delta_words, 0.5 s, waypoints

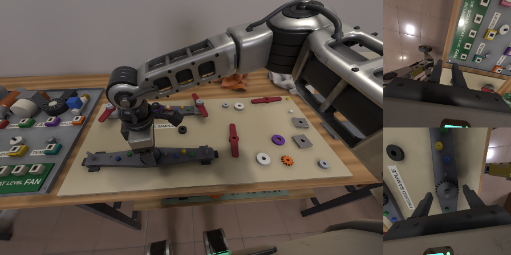R -117 364 227, 0 100 0, 20 0 -98, 74. L -467 255 107, 0 100 0, -7 0 100, 24. Base. Head -10 49. Camera 1269, 0 76 65, 100 0 0

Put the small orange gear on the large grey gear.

R right 111 up 33 near 3 ccw 2 close 24 L right 0 B500500500 E500500
